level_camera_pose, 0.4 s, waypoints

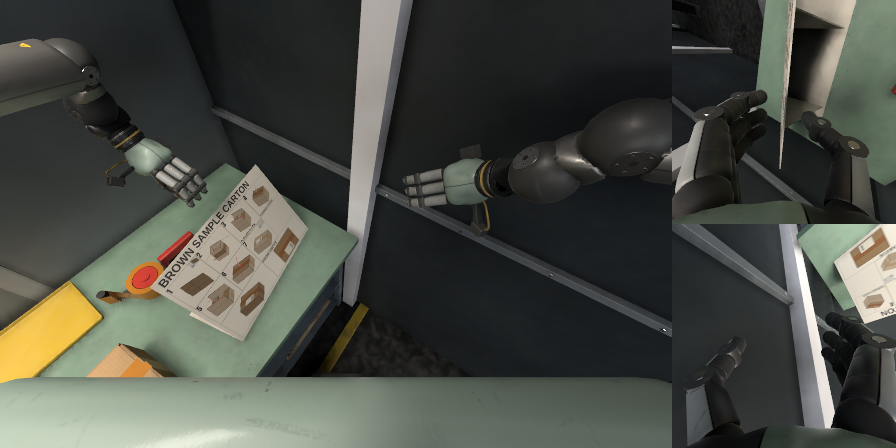R 206 416 388, -25 75 61, -94 -4 -33, 92, tips 0 -56 145, 23 54 147, 0 54 147, -23 54 146. L -354 489 423, 46 87 -20, -80 50 34, 40, tips 0 30 145, 23 -27 146, 0 -28 147, -23 -28 146. Base. Head 0 55. Camera 821, 0 82 57, 100 0 0
R552604347475575561406496467092t500500500i500500500m500500500r500500500 L412622356546587480420550534040t500500500i500500500m500500500r500500500 B500500500 E500500

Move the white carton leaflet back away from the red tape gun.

L409615357545587480420550534040r500500501
